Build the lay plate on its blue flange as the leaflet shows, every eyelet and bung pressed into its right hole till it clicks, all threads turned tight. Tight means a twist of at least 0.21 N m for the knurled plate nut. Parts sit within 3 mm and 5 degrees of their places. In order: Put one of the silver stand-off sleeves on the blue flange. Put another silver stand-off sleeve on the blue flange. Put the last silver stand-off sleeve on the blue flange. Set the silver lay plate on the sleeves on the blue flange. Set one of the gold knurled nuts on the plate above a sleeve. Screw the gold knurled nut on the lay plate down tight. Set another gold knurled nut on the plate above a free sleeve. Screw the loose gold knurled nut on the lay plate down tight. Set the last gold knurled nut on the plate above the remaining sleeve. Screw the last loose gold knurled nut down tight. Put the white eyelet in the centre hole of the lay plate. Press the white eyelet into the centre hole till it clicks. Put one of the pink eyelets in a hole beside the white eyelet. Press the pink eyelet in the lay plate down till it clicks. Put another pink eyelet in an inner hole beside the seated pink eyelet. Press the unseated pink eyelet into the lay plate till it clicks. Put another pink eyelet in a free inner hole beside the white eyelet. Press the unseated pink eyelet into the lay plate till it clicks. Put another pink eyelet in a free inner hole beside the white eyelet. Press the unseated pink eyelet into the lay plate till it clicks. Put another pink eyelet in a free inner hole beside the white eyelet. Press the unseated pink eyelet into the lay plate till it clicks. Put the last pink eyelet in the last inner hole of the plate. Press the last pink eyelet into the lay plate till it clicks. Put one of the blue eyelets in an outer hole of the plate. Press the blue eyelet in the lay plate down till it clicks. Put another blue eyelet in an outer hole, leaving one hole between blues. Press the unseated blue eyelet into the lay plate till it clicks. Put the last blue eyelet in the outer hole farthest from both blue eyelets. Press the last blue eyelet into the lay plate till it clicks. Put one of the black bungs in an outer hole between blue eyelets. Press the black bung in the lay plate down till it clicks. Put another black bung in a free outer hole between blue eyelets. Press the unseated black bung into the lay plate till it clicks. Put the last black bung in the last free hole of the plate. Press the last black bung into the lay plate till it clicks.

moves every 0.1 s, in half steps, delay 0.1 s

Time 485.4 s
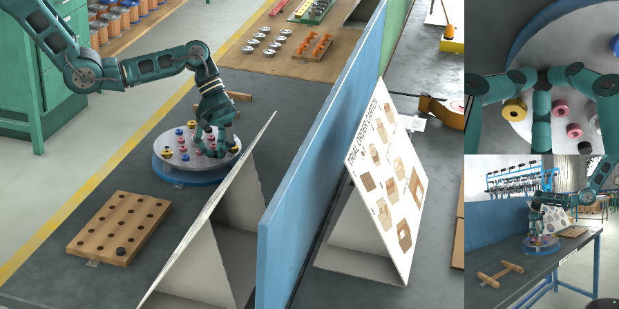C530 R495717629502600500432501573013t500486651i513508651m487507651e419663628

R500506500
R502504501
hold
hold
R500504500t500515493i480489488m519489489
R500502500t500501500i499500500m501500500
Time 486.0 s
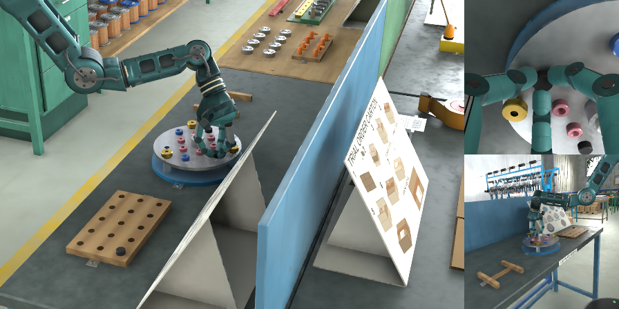C530 R496717629500600500432500573013t500486651i513508651m487507651e419663628

Rt500499500i501500500m499500500
Rt500499500i501501500
R500502500t500498499i501501499m499501499
Rt500498499i501501499m498501499
Rt500493500i505503500m494503500
Rt500493501i505503501m494504501
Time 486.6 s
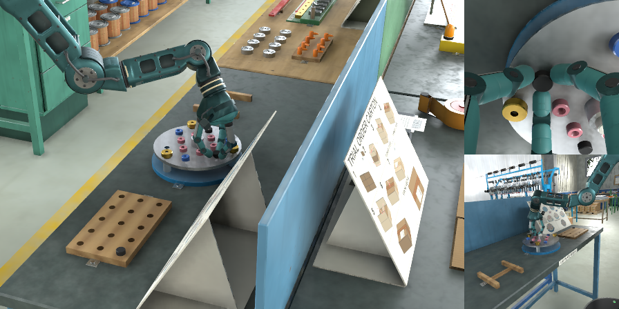C530 R496717629500600500431500573019t500483651i516509651m485509651e419663628

R499498502m495503501
R500496500m498501501
R500488500
R500482500
R500486500
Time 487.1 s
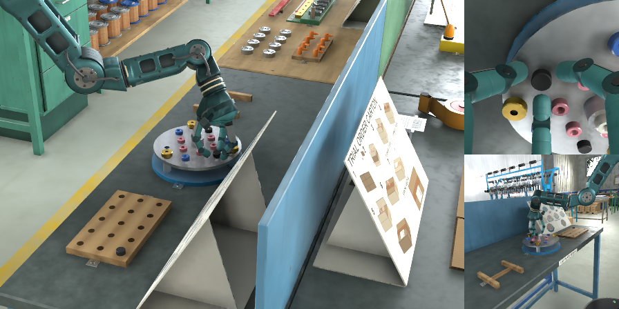C530 R495716629500600500431500573032t500476652i521512652m479512652e419663628

hold
hold
R500494500t500502500i498499500m502499500
R499490502t500504500i496498500m504498500
R499490502t500504500
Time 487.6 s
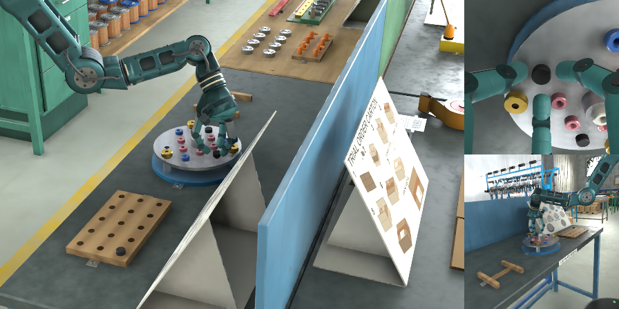C530 R495713629500600500432500573030t500477652i520512652m480512652e419663628

R500494500t500504500i496498500m504498500
Rt500504500i496498500m504498500
R502498501t500504500i496498500m504498500
Rt500504500i496498500m504498500
R500500500t500504500i496498500m504498500
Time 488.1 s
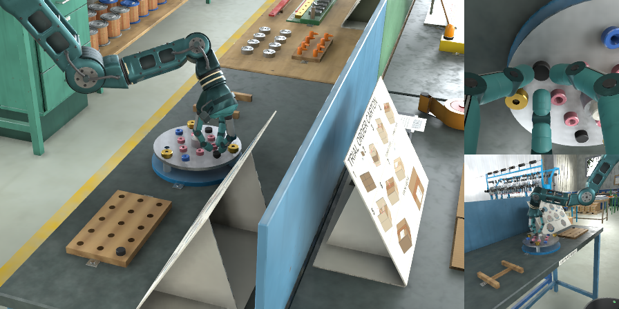C530 R495712630500600500431500573017t500483652i515509652m485508652e419663628

R500502500t500504500i496497500m504498500
R500504500t500504500i496497500m504498500
R500506500t500504500i495497500m504498500
R498510499t500504500i495497500m504498500
R496518499t500504500i495497500m504498500
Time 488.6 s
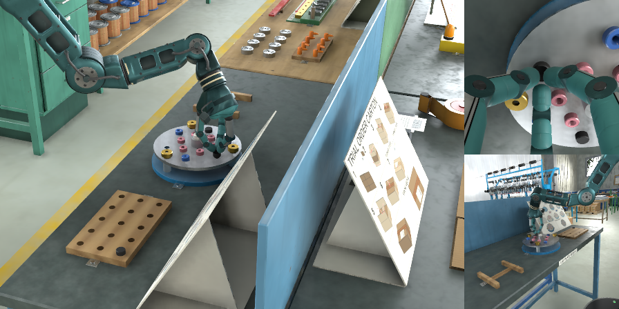C530 R495713630500600500431500573005t500489652i509505653m490506652e419663628

R494524500t500504500i496497500m504497500
R493534499t500505500m500500499
R493542499t500503498i496498497m505497496
R494538498t500507496i490494493m512493492
Rt500511493i485491490m518490489
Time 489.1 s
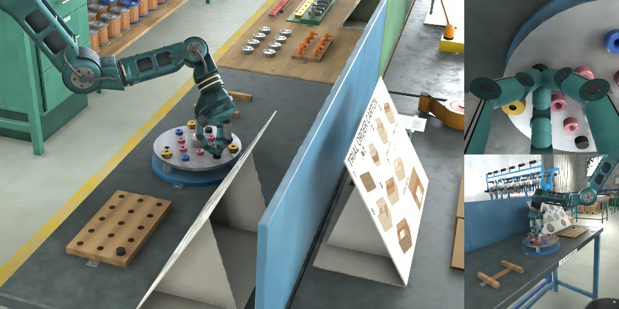C530 R495715630502600500431502573000t500492652i506503652m491505653e418663628

Ri484491490m519489489
Rm519489488
R494530498i486492491m518490489
R498516496t500505496i492495494m511494492
R503498497t500493500i505503499m499501497
R503478497t500486501i513508501m490506499
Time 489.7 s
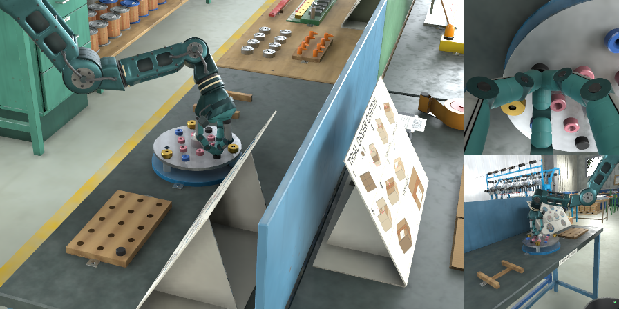C530 R495715630501600500431501573000t500493651i505503651m491505652e418664628

R499456492t500486502i514508502m489507501
R482448469500504500500
R465454440500508500500m495503501
R452472418500510500500
R450486409500512500500
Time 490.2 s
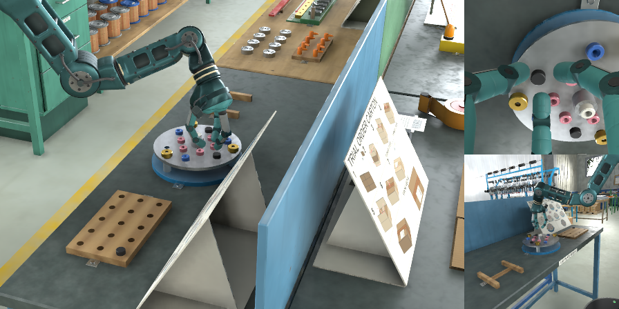C530 R491705622501600500434500575028t500478652i519511652m481511652e417664625

R447496406499512502500
R447500406499512502500
R445502405499512502500
R445500405500514500500
R447500406500514500500
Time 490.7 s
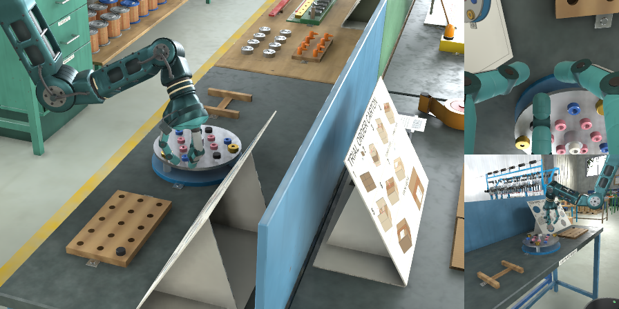C530 R477704597500600500443500582028t500478652i519511653m480511652e406670617

R448500404500512500500
R448500404499512502500
R447500406499512502500
R447500406499512502500
R447504406500512500500
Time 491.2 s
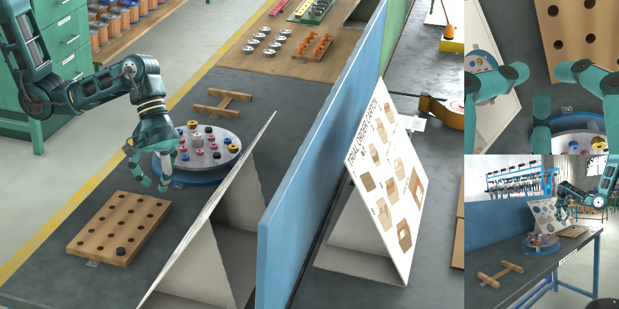C530 R464704573500600500452500588028t500478652i519511653m480511652e399672611

R447510406500514500500
R448518407497512500500
R451534413497510500500
R458554424499508502500
R471570448
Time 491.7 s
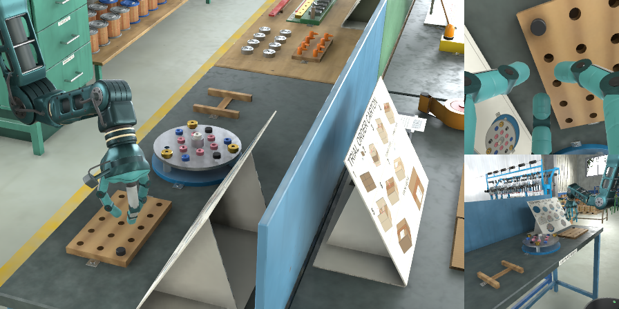C530 R450710549500600500461500592028t500478652i520511653m480511652e395672605

R485576474
R495568493498500499500
R500550500
R500526500
hold
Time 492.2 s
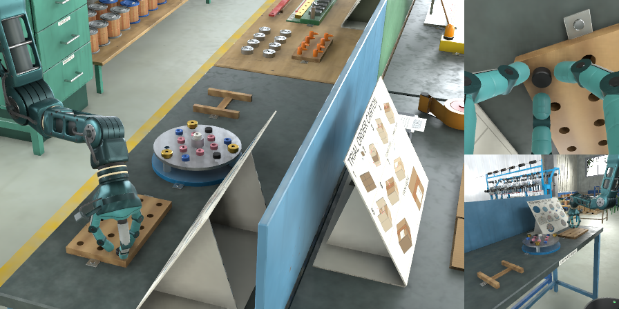C530 R447726544500600500463500593028t500478652i520511653m480511652e392672604

hold
Rt500503500i498499500m502499500
Rt500505500i496498500m504498500
hold
Rt500505500i496498500m504498500
Rt500505500i496498500m504498500
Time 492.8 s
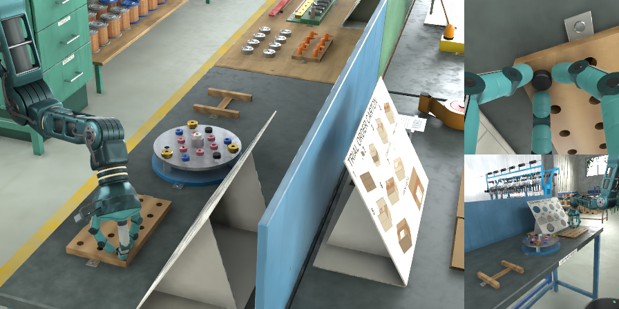C530 R447726544500600500463500593021t500482652i517510652m483510652e392672605

Rt500505500i496498500m504498500
Rt500501500i499499500m501499500
Rt500505497i493496496m507496496
Rt500510494i487493492m513492492
Rt500513493i484491490m517490490
R500498500m516491491
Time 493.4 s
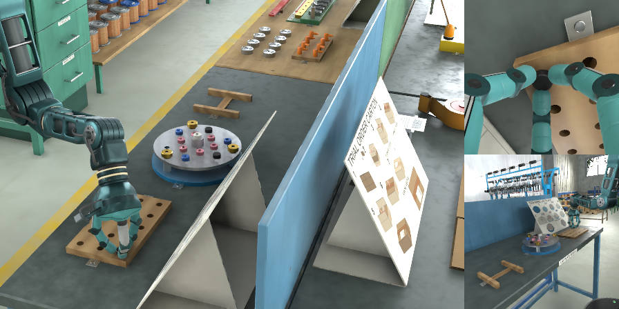C530 R447726544500600500463500593015t500485652i514508652m485508652e392672605

R500480500
R500456503
R503430515500494500500
R507418532500488500500
R511428560500484500500
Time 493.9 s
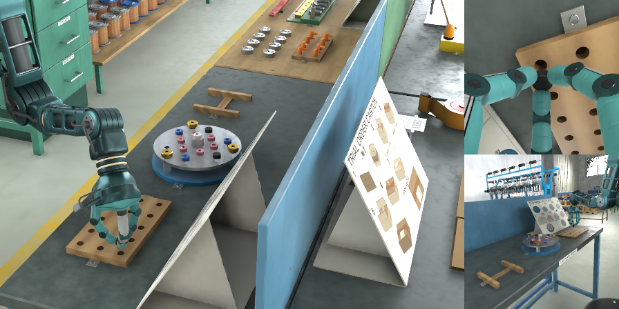C530 R448718545500600500461500592014t500486652i513508652m486508652e392672605

R515450587502482501500
R516472604502482501500
R518484608502482501500
R519494609500482500500
R519500609500482500500
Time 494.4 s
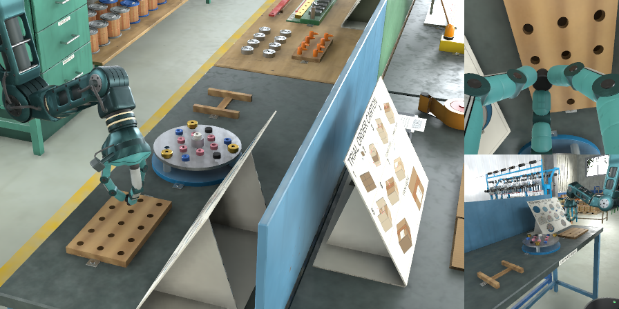C530 R451706564500600500449500586014t500486652i513508652m486508652e389674612

R519502609502482501500
R518500608503484500500
R519500606503484500500
R518500608503482500500
R520500608502482501500
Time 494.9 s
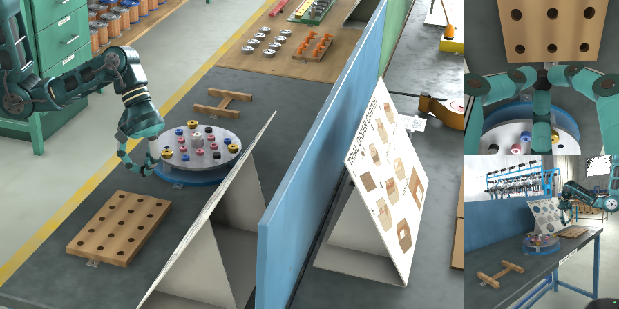C530 R456706594500600499435501576014t500486652i513508652m486508652e384674617

R519500609500482500500
R520502608501482498500
R519502606503484500500
R519504606503490500500
R517508602
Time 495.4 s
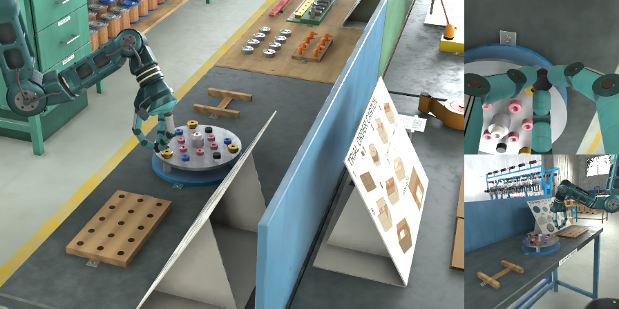C530 R461706622500600499424501565014t500486652i513508652m486508652e388674621

R514514581
R510516556
R505510528
hold
hold
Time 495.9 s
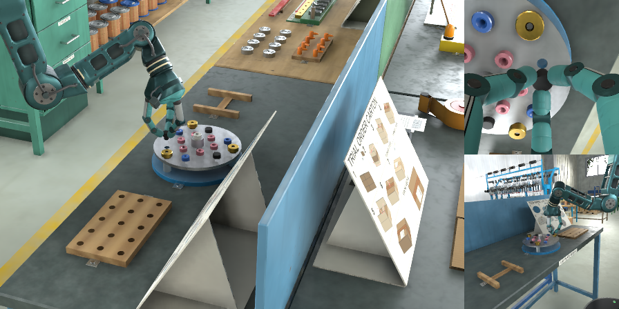C530 R464709641500600500423500564014t500486652i513508652m486508652e393673626

hold
hold
R501512498
R501522498
R498528499
